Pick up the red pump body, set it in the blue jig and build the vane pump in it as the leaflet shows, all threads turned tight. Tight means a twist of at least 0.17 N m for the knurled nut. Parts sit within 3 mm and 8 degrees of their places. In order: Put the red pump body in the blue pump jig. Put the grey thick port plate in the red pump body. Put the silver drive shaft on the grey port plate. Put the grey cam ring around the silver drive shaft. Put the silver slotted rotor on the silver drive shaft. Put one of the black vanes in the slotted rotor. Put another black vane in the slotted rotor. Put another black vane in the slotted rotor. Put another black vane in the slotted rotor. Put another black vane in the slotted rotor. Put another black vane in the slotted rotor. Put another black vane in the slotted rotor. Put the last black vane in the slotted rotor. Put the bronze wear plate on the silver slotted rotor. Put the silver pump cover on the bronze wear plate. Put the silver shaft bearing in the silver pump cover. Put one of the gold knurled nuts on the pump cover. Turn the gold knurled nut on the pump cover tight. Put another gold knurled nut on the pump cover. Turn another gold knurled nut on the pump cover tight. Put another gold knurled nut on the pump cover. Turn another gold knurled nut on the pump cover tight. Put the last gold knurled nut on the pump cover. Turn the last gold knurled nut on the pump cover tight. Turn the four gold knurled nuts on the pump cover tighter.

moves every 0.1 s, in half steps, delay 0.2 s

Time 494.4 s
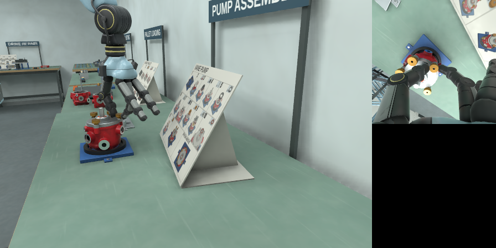C516 R449554468495600503588506452019t500478676i530624658m500520678r470620661e378398484

R500498500t500526488i500492506m500463480r500492506
Ri500492506r500493505
Ri500492505r500495503
Ri500492505
Ri500492505r500501499
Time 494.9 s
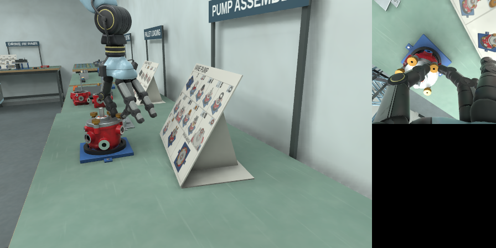C516 R449554468495600503588506452016t500479675i530612667m500519677r470608670e378398484

Ri500492505
Ri500492504
R500496500
hold
Ri500496501
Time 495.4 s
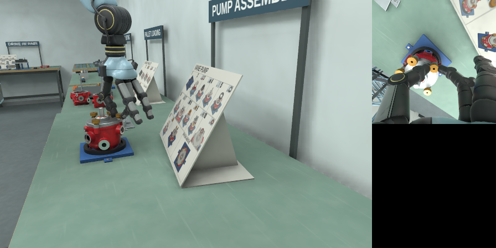C516 R449554468495600503588506452016t500479675i530599674m500519677r470603673e378398484

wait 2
R500496500500530500500
R500496500500556500500
R500496500500548500500
R500498500
hold
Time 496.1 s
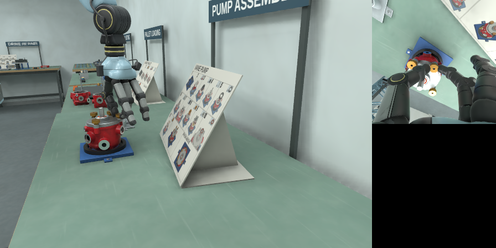C516 R449553468495600504574506433016t500479675i530594676m500519677r470603673e378398485

hold
hold
R500498500500532500500
R499498499501558499500e496504522
R500500500501550499500
R500500500500522500500
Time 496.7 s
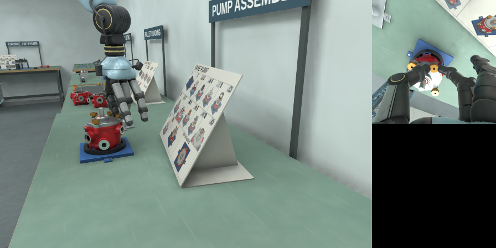C516 R449553468496600504567506426016t500479675i530594676m500519677r470603673e378398486

R504500502
hold
hold
R504500502500532500500
R504500502501558499500
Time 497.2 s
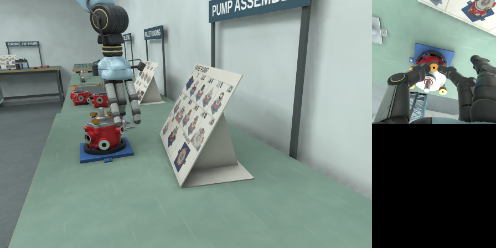C516 R448553468497600505549506413016t500479675i530594676m500518677r470603673e377398489

R505500503501548499500
hold
hold
hold
hold
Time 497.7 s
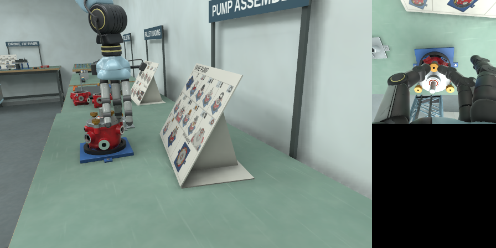C516 R449553468498600507524507403015t500480675i530594676m500518677r470603673e377399491

R503502500499494499500t500512495m500480492r500503499
R503502500499490499500t500499500m500499500r500501500
R503502500500490500500m500501500
hold
Rt500500499
Rt500499500i500502499m500501500r500502499
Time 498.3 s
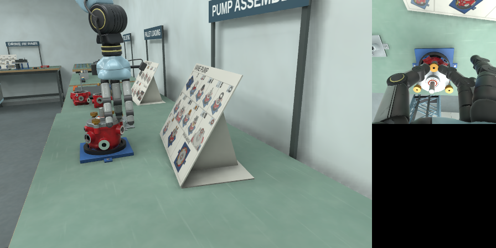C516 R449553468498600507528507404019t500478675i530594676m500520678r470604673e377399491

Rt500496500i500504498m500504500r500504498
Rt500496500
Rt500496500
Ri500510495r500508495
Rt500499501i500517490m500501500
